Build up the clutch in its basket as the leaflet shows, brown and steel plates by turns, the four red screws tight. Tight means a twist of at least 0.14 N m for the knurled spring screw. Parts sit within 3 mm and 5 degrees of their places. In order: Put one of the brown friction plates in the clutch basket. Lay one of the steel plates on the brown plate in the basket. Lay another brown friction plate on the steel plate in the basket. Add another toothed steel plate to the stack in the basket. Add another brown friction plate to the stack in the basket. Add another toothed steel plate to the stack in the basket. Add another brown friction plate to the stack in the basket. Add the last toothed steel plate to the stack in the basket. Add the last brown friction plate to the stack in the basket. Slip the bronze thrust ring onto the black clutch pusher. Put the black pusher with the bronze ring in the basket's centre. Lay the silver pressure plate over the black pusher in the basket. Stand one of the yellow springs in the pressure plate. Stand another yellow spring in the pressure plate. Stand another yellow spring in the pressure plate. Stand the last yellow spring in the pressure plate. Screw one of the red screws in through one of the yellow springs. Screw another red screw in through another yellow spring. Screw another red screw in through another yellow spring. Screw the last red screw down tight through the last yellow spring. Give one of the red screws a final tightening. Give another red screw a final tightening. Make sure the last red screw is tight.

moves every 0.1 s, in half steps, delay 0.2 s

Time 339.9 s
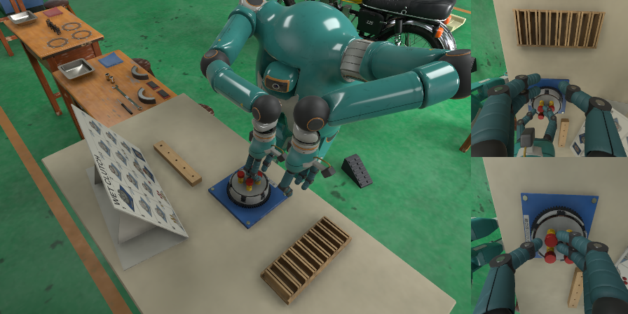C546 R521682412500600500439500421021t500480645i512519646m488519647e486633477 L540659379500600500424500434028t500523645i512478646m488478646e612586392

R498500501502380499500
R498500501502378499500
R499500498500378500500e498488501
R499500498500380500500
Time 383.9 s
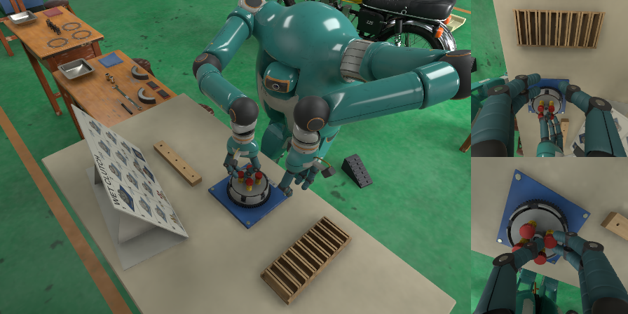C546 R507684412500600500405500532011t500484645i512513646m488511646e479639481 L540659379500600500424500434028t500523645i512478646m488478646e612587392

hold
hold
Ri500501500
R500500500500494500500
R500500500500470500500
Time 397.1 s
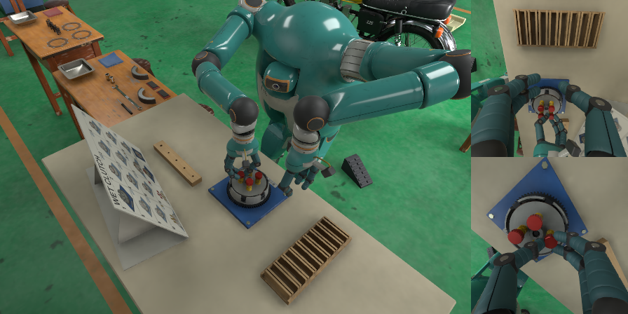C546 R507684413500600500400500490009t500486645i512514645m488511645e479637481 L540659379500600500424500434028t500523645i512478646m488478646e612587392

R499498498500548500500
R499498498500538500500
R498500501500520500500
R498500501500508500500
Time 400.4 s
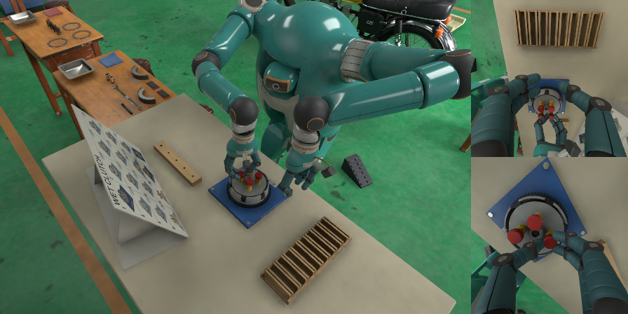C546 R507684412500600500401500486009t500485644i512512646m488511646e479637481 L540659379500600500424500434028t500523645i512478646m488478646e612586392

R499500498500548500500
R498500501500546500500
R498500501500530500500
Ri500483492
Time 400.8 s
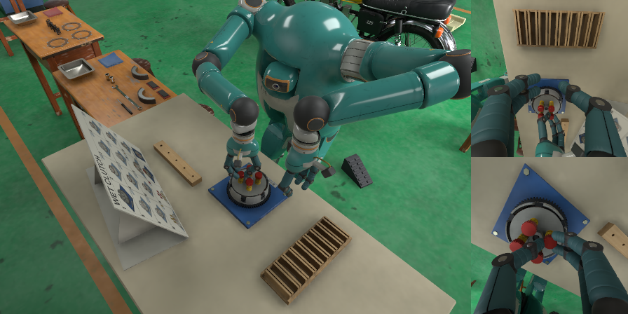C546 R507684412500600500402500520009t500485644i512511645m488511646e479638481 L540659379500600500424500434028t500523645i512478646m488478646e612586392

R500500503
hold
Rt500520490i500487494m500483492
Rt500507497i500495498m500494498
Rt500499500i500501500m500501500
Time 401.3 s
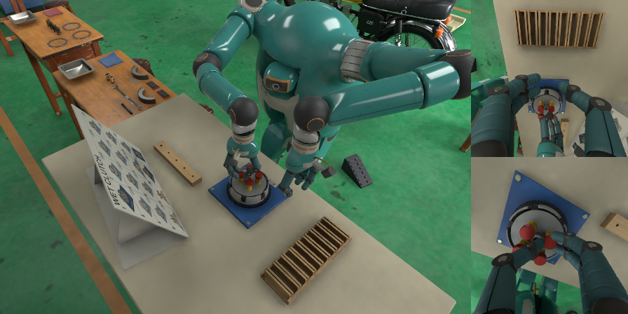C546 R507684412500600500405500532009t500485644i512510645m488512646e479638481 L540659379500600501424500434028t500523645i512478646m488478646e612586392

Rt500498500i500502500m500502500
Rt500499500i500503500
Rm500501500
R501498502
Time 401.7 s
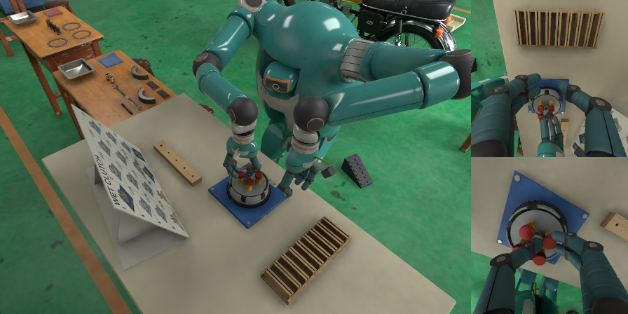C546 R507684412500600500406500533014t500482644i512512646m488513646e479638481 L540659379500600500424500434028t500523645i512478646m488478646e612586392

R500482500
R500468500500492500500
R502472496500454500500
R505488494502412499500i500503500m500504500
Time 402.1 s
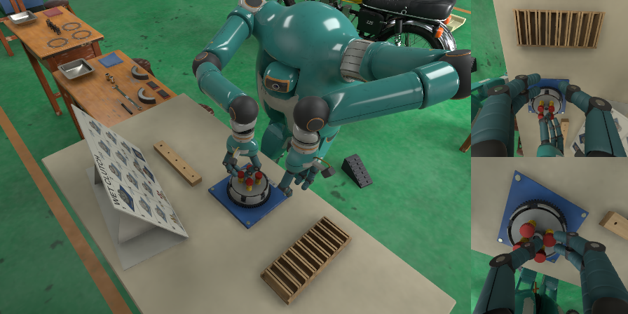C546 R507682412500600500405500532015t500482644i512514646m488514646e479638481 L540659379500600500424500434028t500523645i512478646m488478646e612586392

R512496489502390499500t500500501i500504501
R514498485499386498500t500499501e513478490
R517500482499386498500
R516498481500388500500
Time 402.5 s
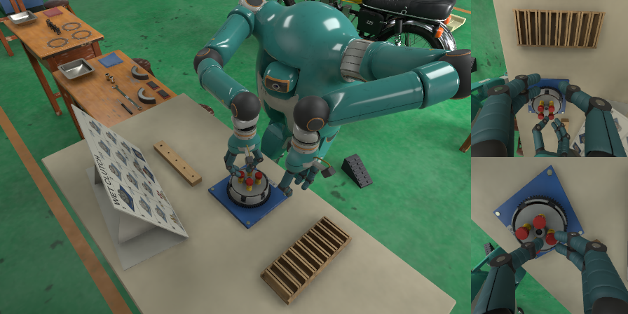C546 R508679411500600500405500469018t500482645i512516646m488517646e481634479 L540659379500600500424500434028t500523645i512478646m488478646e612586392

R516502481500386500500i500501500
R514502482500386500500t500499500m500501500
R510504487500386500500
R508504491500394500500
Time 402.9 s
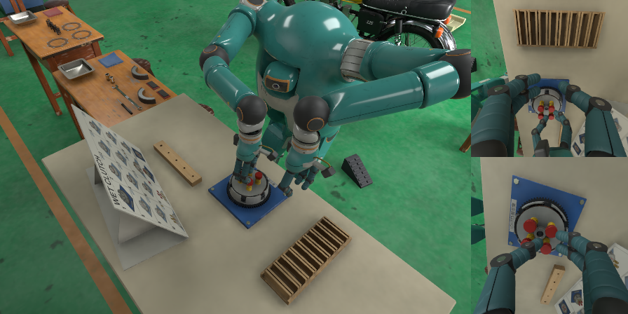C546 R512679407500600500459500409019t500481645i512518646m488518646e486630477 L540659379500600500424500434028t500523645i512478646m488478646e611586392

R503510498500434500500
R502518499500474500500
R500520500
R500516500
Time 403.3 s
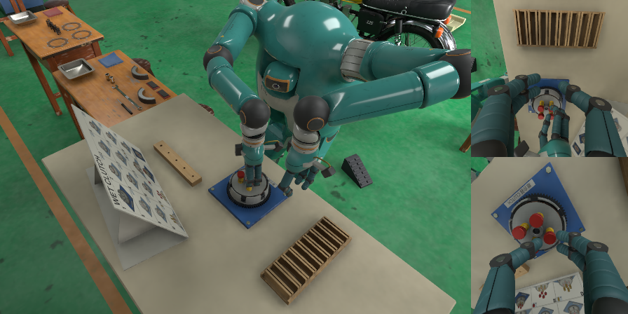C546 R513681405500600500518500402021t500480645i512518646m488519646e489629476 L540659379500600500424500434028t500523645i512478646m488478646e612586392

R500510500
R500506500
R500504500
hold
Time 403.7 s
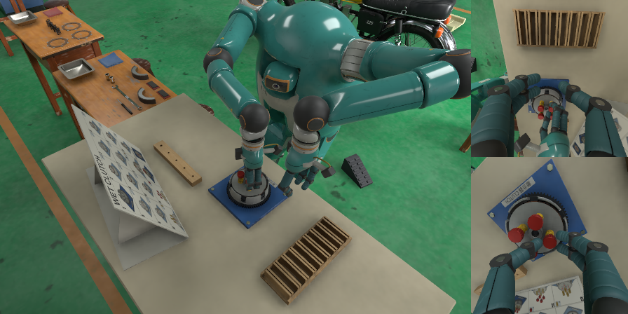C546 R513684405500600500519500402021t500480645i512518646m488519646e489631476 L540659379500600500424500434028t500523645i512478646m488478646e612586392

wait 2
Rt500504500i500496500m500496500
R497500500
Rt500504500i500496500m500496500
Rt500499500i500495500m500496500
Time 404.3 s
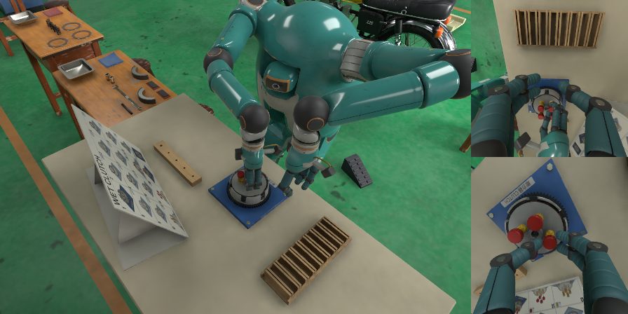C546 R513684405500600500519500402018t500482645i512517646m488517646e489632476 L540659379500600500424500434028t500523645i512478646m488478646e612586392

Rm500496500
Ri500501500m500496500
Ri500501500m500495500
Rt500501500i500499500m500499500
Rt500512496i500489497m500492497
R500500500500504500500t500521491i500483493m500486493
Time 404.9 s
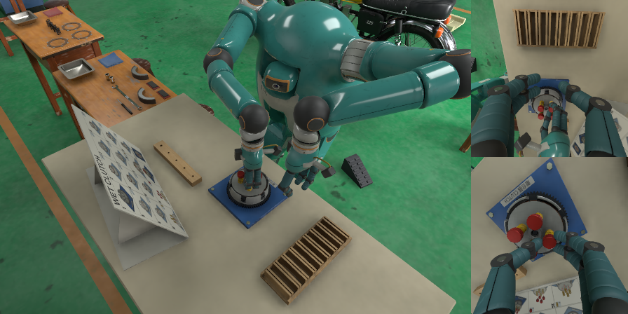C546 R513684405500600500519500402015t500481646i512515647m488512647e489632476 L540659379500600500424500434028t500523645i512478646m488478646e612586392

R500500500500520500500t500518492e497494500
R500500500500536500500t500520490i500483492m500485493
R500500500500546500500i500484493
R500498500500548500500t500522489i500482492m500484492
R501500502500548500500t500525487i500480490m500482491
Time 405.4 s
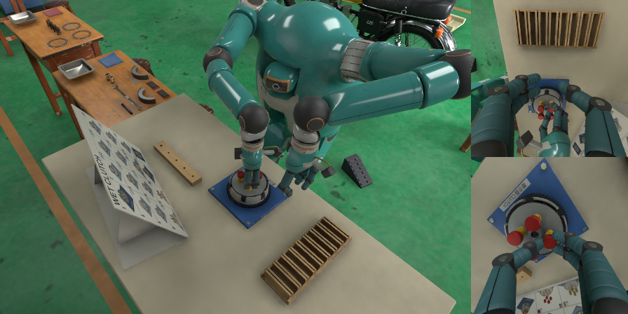C546 R513685405500600500506500400010t500484645i512512646m488510646e488631476 L540659379500600500424500434028t500523645i512478646m488478646e612587392

R500500500500544500500t500527485i500478489m500480490
R500500500500528500500
hold
hold
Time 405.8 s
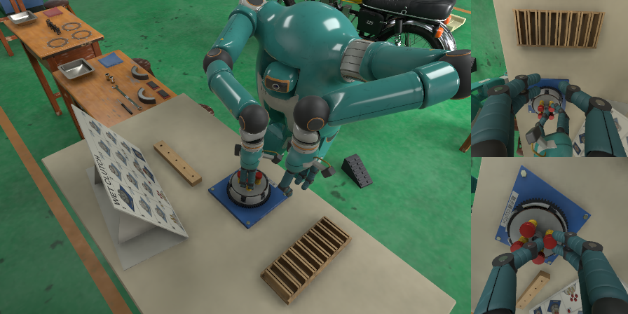C546 R513685405500600500472500404009t500484645i512512646m488510646e488632476 L540659379500600500424500434028t500523645i512478646m488478646e612586392

Rt500520490i500483492m500484493
Rt500507497i500494498m500495498
Rt500499500i500501500m500501500
Rt500498500i500502500m500502500
Rt500498500i500503500m500503500
R500500500
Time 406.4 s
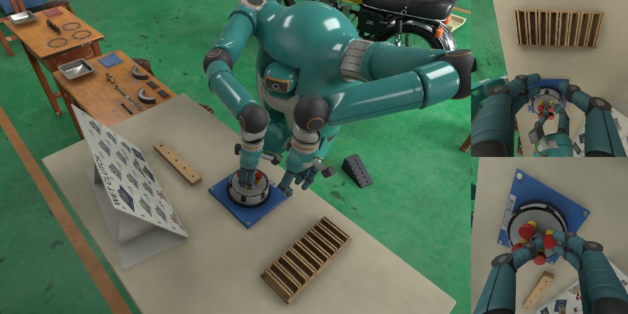C546 R513685405500600500467500405012t500483645i512513646m488511646e488632476 L540659379500600500424500434028t500523645i512478646m488478646e612586392

hold
hold
R500500500500496500500
R500500500500470500500
R500498500500444500500
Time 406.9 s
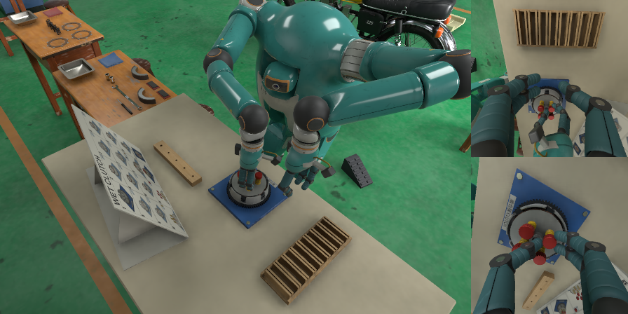C546 R513684405500600500467500406016t500481645i512515646m488514646e489632476 L540659379500600500424500434028t500523645i512478646m488478646e612586392

R500498500500432500500
R500500500500434500500
R500500500500458500500t500501500
Rt500502500
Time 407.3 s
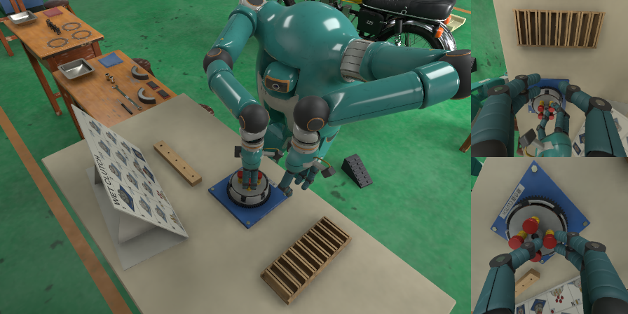C546 R513684405500600500500500400016t500481645i512516646m488514646e488632476 L540659379500600500424500434028t500523645i512478646m488478646e612586392

hold
hold
hold
Rt500498500i500496500m500496500
hold
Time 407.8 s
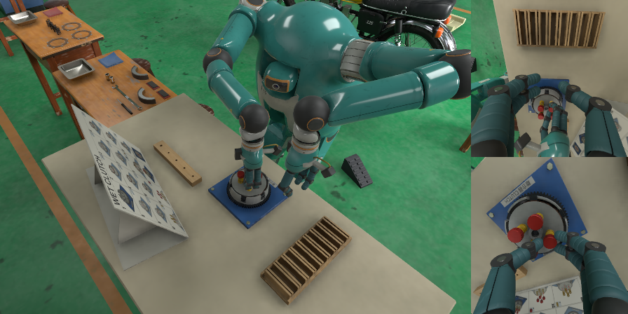C546 R513684405500600500519500402015t500482645i512515646m488514646e488632476 L540659379500600500424500434028t500523645i512478646m488478646e612586392

R499500498i500495500
Rt500505499i500497499m500497499
Rt500517494i500489495m500489495
Rt500527487i500481490m500482490
R498500501500510500500i500480490m500481491
R500500500500528500500t500519491i500484493m500486494e500494500
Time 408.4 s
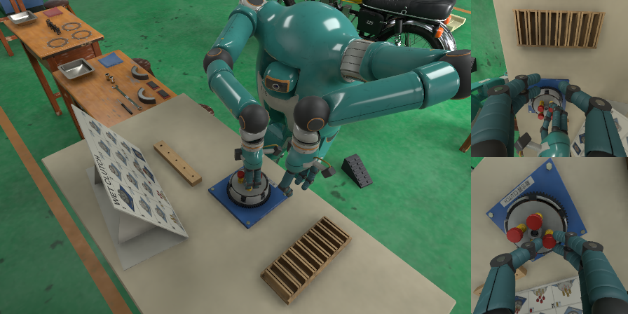C546 R513684405500600500519500402012t500483645i512513646m488511646e489632476 L540659379500600500424500434028t500523645i512478646m488478646e612586392

R500500500500542500500
R500500500500548500500t500521490i500482492m500484493
R500500500500548500500t500524488i500480491m500481491
R500500500500548500500t500527486i500478490m500479490
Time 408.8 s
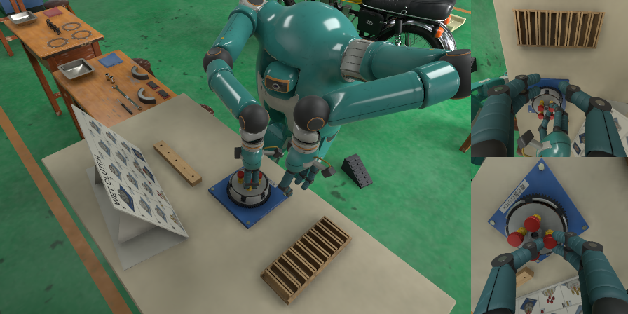C546 R513684405500600500501500400010t500484644i512512646m488510645e488631476 L540659379500600500424500434028t500523645i512478646m488478646e612586392

R500500500500538500500
R500500500500520500500
Ri500478489m500481491
hold
